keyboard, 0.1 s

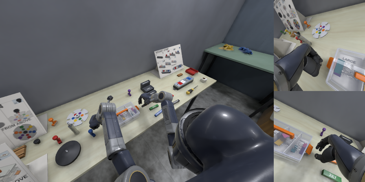R 36 605 501, -30 95 1, -52 -17 84, 15, tips 15 31 125, 24 61 126, 6 62 126, -10 40 66, -21 40 59. L -231 604 331, 10 99 7, 99 -9 -11, 0, tips 21 -44 80, 17 -47 124, 6 -44 74, -10 -40 66, -22 -39 60. Base. Camera 667, 0 68 73, 100 0 0

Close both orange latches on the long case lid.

R> f3 x1 L> f3
